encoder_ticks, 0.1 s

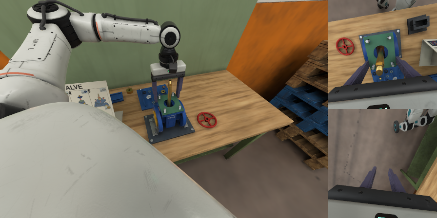R joints -8 125 0 72 125 -92 9, 381 -588 1128, 0 0 -100, 40 92 0, 45. L joints 114 57 -113 106 101 -84 102, 442 294 969, 0 1 -100, -83 55 1, 99. Torso joints 366. Base. Head 40 49. Camera 130 50 1333, 50 43 -75, 64 -76 0
1956,3466,2049,2868,3475,1000,2151,45,3341,2702,761,3258,3198,1090,3209,99,366,0,0,2048,2505,2602

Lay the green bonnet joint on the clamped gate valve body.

1956,3466,2049,2868,3475,1000,2151,45,3340,2703,762,3259,3198,1091,3209,116,366,0,0,2048,2504,2602
